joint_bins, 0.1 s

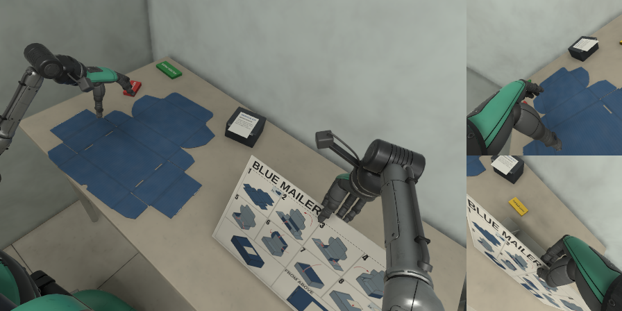R joints -32 121 29 81 117 -69 11, 503 -428 266, -41 8 -91, 91 -4 -42, 0, tips 15 38 124, 20 52 126, 4 50 124, -13 47 122, -28 49 109. L joints 35 20 -8 112 23 -92 10, 562 208 216, 12 -5 -99, -98 12 -13, 96, tips 15 12 123, 21 -106 124, 4 -106 125, -13 -107 122, -28 -104 102. Torso joints 267. Base. Camera 132 -331 775, 61 21 -76, 47 -88 13

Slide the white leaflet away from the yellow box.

128 124 127 121 128 125 119 0 128 128 128 128 128 128 128 128 128 128 128 128 128 128 128 128 128 128 128 128 128 128 255 128 128 128 128 128 128 128 128 128 128 128 128 128 128 128 128 128 128 128
